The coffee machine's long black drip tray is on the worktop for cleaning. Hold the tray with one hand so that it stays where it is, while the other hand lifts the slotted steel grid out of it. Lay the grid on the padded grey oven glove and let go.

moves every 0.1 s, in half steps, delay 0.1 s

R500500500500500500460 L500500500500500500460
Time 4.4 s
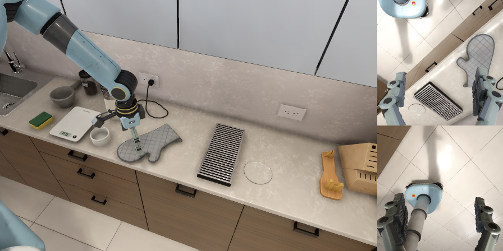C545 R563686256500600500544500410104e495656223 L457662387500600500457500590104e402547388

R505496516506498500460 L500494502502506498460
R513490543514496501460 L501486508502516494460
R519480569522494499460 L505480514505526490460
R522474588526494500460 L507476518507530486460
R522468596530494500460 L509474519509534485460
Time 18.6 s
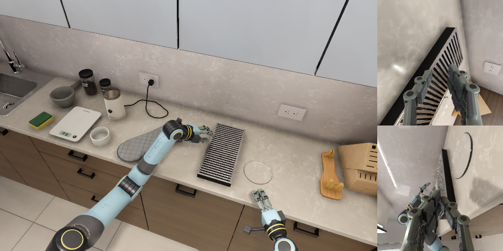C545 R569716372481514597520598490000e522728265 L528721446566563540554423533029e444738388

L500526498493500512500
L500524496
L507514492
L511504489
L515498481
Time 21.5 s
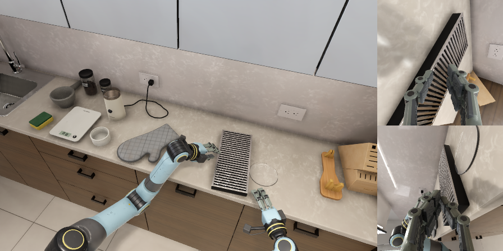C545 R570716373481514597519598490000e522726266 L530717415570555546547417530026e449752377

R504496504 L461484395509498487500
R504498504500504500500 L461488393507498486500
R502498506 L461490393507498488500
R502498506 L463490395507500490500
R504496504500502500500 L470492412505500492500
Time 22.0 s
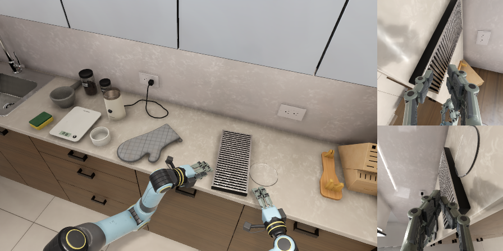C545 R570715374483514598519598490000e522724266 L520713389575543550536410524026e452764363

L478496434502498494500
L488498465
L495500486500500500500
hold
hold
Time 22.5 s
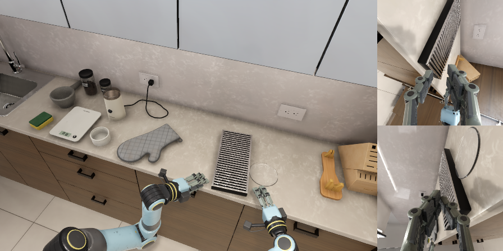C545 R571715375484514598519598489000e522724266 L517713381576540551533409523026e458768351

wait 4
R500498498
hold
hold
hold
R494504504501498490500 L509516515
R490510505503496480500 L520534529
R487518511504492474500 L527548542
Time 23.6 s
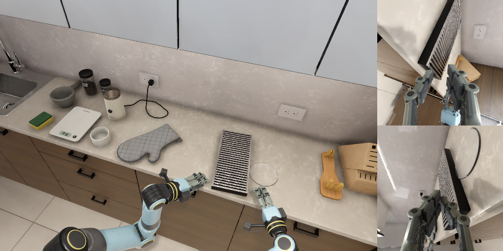C545 R570716375483514598525596490000e522724266 L519716383576541551534409523026e454769353

R489520511506492474500 L529550542
R489524507504492476500 L530544538
R490534505503494482500 L528538532
R496528504 L519524517
R498522502500500496500 L508514507
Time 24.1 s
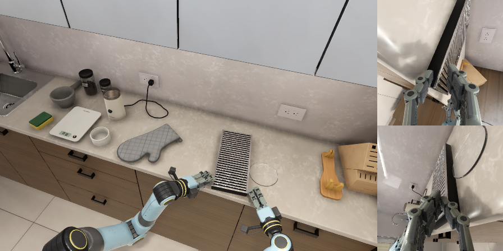C545 R568723377480514597542591495000e522723267 L526726392576541551534409523026e445773356

R500510498500500498500 L500506500
R498508498 L498504498
R500504500
hold
hold
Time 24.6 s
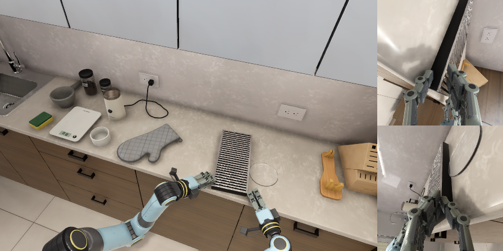C545 R568725377480514597542590496000e522724267 L526727392576541551533409523026e445774356

hold
hold
R500504500
R498508498
R500508498
hold
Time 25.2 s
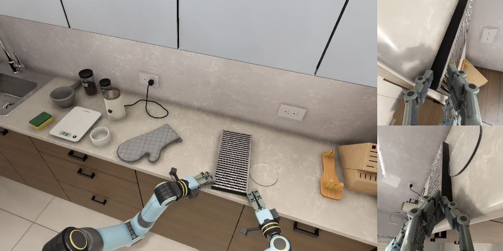C545 R568725377480514597542590496000e522725267 L526727392576541551533409523026e445774356

R500504502
hold
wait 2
R498504500
R498508500
hold
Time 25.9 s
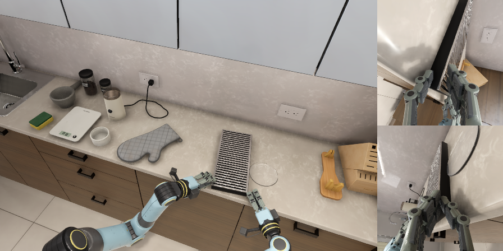C545 R568726377480514597542590496000e522725267 L526727392576541551533409523026e445774356

hold
hold
R502498500
R504494500
R514494497498506500500
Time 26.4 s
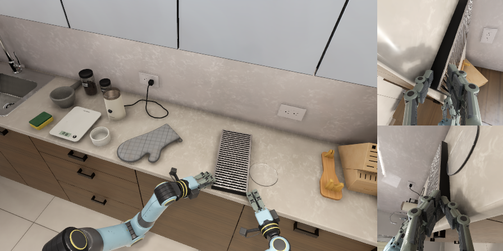C545 R568726377480514597542591496000e522724267 L526727392576541551533409523026e445774356

R522496493500512500500
R518502493
R506506496
R496504500
R488502503500496500500 L498500500
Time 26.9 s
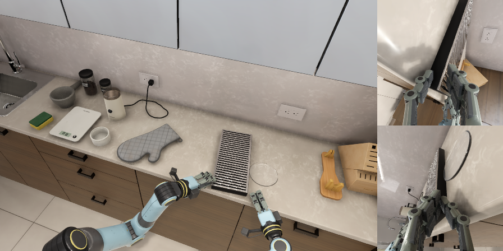C545 R571727376485514598542591493000e521727266 L526727392576541551533409523026e445774356

R484498505500494500500
R480498505500492500500
R480500505500492500500
R480500505500492498500
R484500505
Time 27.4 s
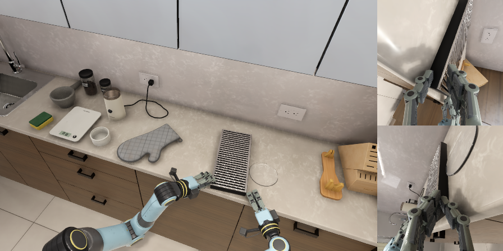C545 R567727377479514597542590496000e521725267 L526727392576541551534409523026e444774356

hold
hold
hold
R500496496
R501492492
R504480494500504500500
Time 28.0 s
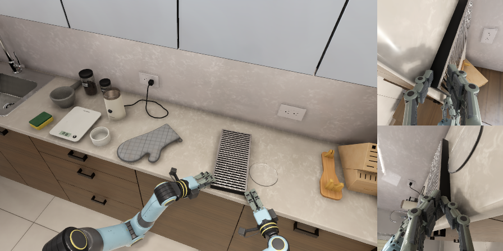C545 R566727377479514597543590496000e521727267 L526728392576541551533409523026e444774356

R504474502
R503476512500504500500
R501488518
R499504514
R498510504
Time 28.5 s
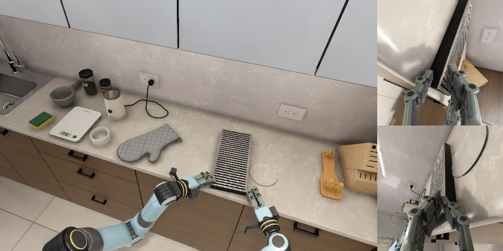C545 R567723379481514597543590495000e521722268 L526727392576541551533409523026e444774356

R500512498
R500508498
R500508500
hold
hold
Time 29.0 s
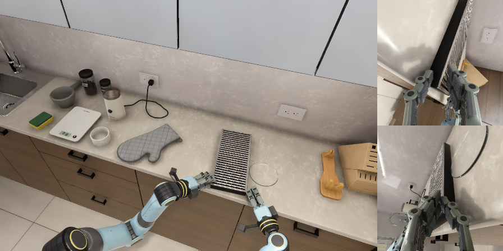C545 R567724379481513597542590496000e521722268 L526727392576541551533409523026e444774356

R502500500
R504494498
R514492495498506500500
R521494491500510500500
R516502493500508500500
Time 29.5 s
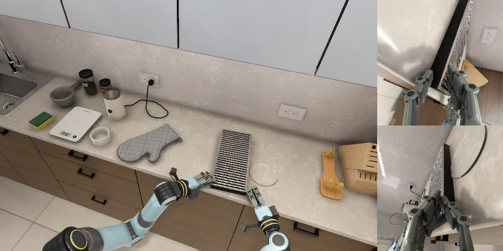C545 R569723379483514598542591494000e521723268 L526728392576541551533409523026e444774356

R506508496
R496504502
R490500503500496500500
R484498505500492500500
R482498505500490500500
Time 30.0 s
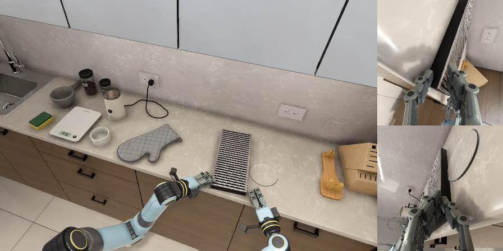C545 R569724379484514598542591494000e521723268 L526727392576541551533409523026e444774356

R480500505500490500500
R480498505500492500500
R486500503500494500500
hold
hold
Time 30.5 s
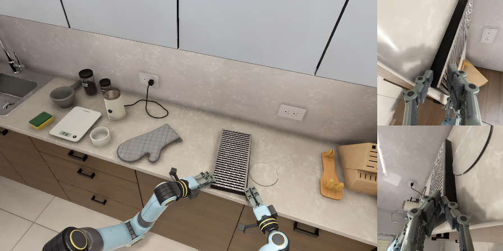C545 R565724380478514596542591497000e522718268 L526727392576541551533409523026e444774356

L500498500
hold
hold
R504496498500502500500
R512494497500506500500
R524496496500512498500
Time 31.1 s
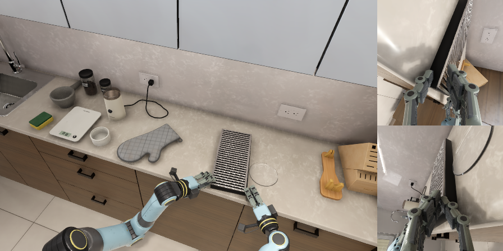C545 R566723380479514597542591496000e522719268 L526727392576541551533409523026e444774356

R524502496500512498500
R514506497
R500506500500500500500
R492502501500496500500
R488500503500494500500
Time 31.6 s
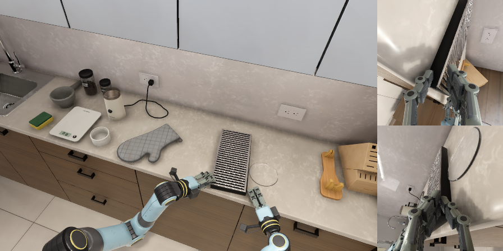C545 R569725379483514598542590494000e522721268 L526727392576541551533409523026e445774356

R486498503500494500500
R484498503500494500500
R482498503500494500500
R486500501500494500500
hold
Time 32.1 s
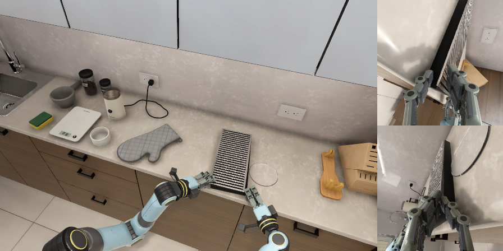C545 R565725380478514597543590497000e522718268 L526727392576541551534409523026e445774356

hold
R498498500
hold
hold
hold
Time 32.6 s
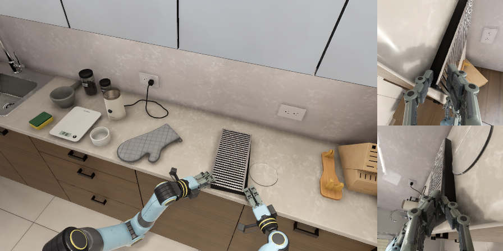C545 R565725380478514596543590497000e522717268 L526727392576541551533409523026e444774356

hold
R502498498497504516500
R506498496494506530500
R508502495491508538500
R506504494491510540500
R502510496491510540500
R500514498494508536500 L498496500
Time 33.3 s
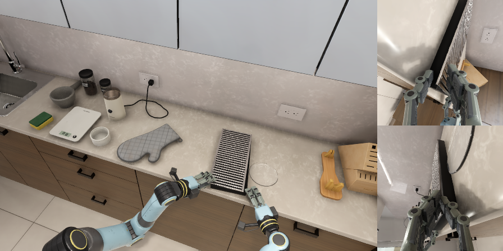C545 R567725379480514597517598489000e521722268 L526727392576541551533409523026e444774356

R498514500496506524500
R498516500 L500494500
R498512500
hold
hold
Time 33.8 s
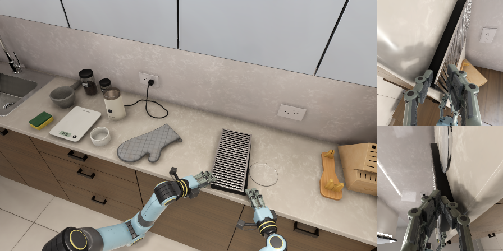C545 R567727379482513597502599487000e521724268 L526726392576540551533409523026e445773356

hold
L500500500500500500474
hold
hold
R496512500496498498500
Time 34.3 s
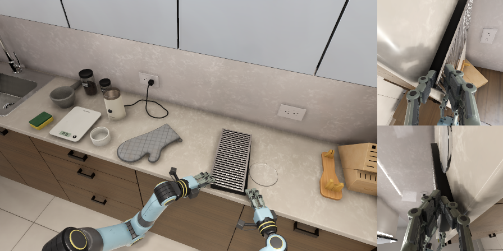C545 R567727379482512597502599488000e521724268 L526727392575541551534409523009e445773356

hold
hold
L500500500
L494500502
L488498503
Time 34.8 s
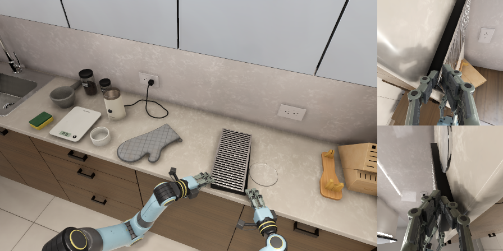C545 R567727379481513597502599487000e521724268 L526726392576538552532408521007e443774356

R498512500 L480500505
L478502505
L486502505
hold
hold
